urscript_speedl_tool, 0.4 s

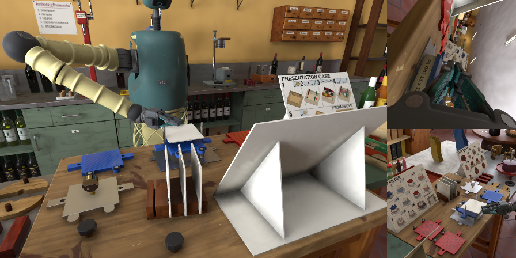R -65 300 826, 87 6 -48, 3 -100 -7, 3. Base. Camera 388, 0 36 93, 100 0 0

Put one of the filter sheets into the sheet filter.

speedl(in_tool([-0.001, -0.057, 0.002, 0.00, 0.00, 0.00]), a=5)
rq_move(199)
set_base([0.000, 0.000, 0.000])
